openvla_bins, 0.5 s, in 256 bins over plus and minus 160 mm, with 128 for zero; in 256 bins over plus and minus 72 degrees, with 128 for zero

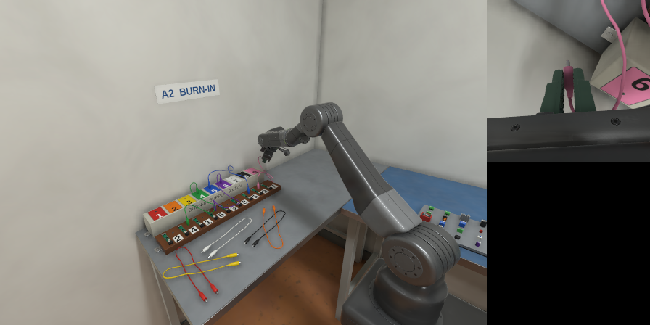R 120 -16 1256, -18 51 84, -36 76 -54, 10. Base. Camera 1406, -7 -92 -39

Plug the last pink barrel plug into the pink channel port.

72 132 105 113 137 182 1 128 128 128
